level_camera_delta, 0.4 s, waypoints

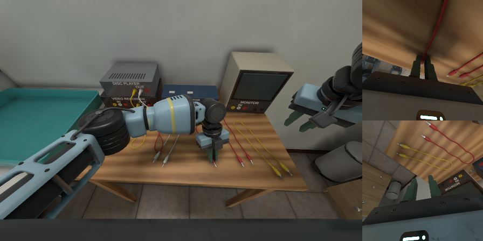R 341 277 227, 14 97 19, -81 0 58, 29. L 127 466 206, 13 91 -39, 95 0 32, 11. Base. Head 0 49. Camera 481, 0 75 66, 100 0 0

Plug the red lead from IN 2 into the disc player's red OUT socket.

R501501500 L501497501500499500489 B500500500
